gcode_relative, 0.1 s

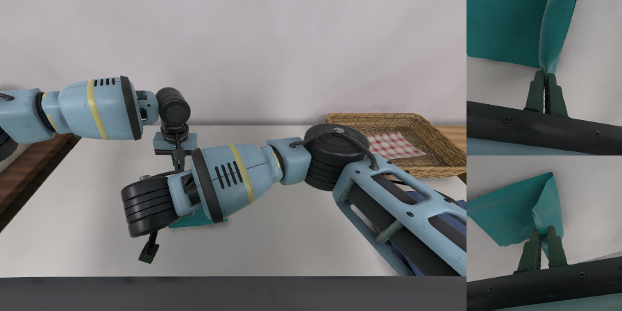R 376 156 120, 40 16 -90, -10 99 14, 11. L 501 172 117, -13 14 -98, -10 98 15, 5. Base. Head 0 50. Camera 192 0 544, 64 0 -77, 0 -100 0

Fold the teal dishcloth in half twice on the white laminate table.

T1 G91 G1 X0.0 Y-4.9 Z-3.1 A1.5 B0.0 C0.0 S7.5
T2 G91 G1 X0.0 Y-4.8 Z-3.2 A1.4 B0.0 C0.0 S2.4
